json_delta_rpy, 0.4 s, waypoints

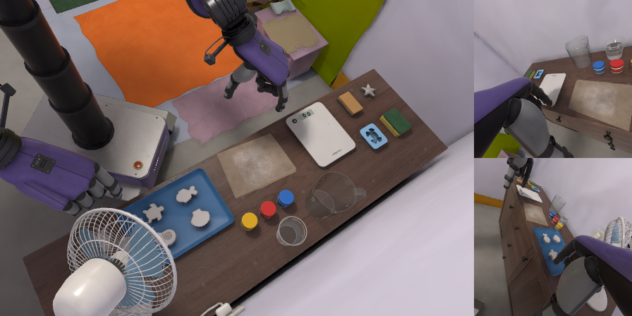R 362 -430 109, 0 1 -100, 100 -5 0, 101, tips 27 -7 218, 27 164 219, 11 76 130, -17 71 116, -37 68 105. L 762 -28 120, -6 -5 -100, -100 -2 6, 102, tips 27 7 218, 26 -166 220, 11 -76 130, -17 -70 116, -37 -68 104. Camera 741 -639 988, 1 41 -91, 97 21 10

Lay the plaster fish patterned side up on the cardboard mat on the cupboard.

{"right": {"position": {"x": 36.9, "y": 30.7, "z": -2.9}, "rotation": {"roll": -0.2, "pitch": -0.3, "yaw": -7.8}, "grip": 0.43, "thumb": {"thumb_x": 0.0, "thumb_y": 21.0, "thumb_z": 0.0}, "index": {"index_x": 0.0, "index_y": -19.6, "index_z": 0.0}, "middle": {"middle_x": 0.0, "middle_y": 0.0, "middle_z": -0.1}, "ring": {"ring_x": -0.1, "ring_y": 0.0, "ring_z": 0.0}, "little": {"little_x": 0.4, "little_y": -0.6, "little_z": -0.1}}, "left": {"position": {"x": 0.5, "y": -16.0, "z": 15.0}, "rotation": {"roll": -9.3, "pitch": 9.6, "yaw": 2.5}, "grip": 0.45, "thumb": {"thumb_x": 0.0, "thumb_y": -21.0, "thumb_z": 0.0}, "index": {"index_x": 0.0, "index_y": 16.1, "index_z": -1.0}, "middle": {"middle_x": -0.3, "middle_y": -0.4, "middle_z": -0.3}, "ring": {"ring_x": -0.4, "ring_y": -0.1, "ring_z": -0.2}, "little": {"little_x": -0.1, "little_y": -0.2, "little_z": 0.4}}}
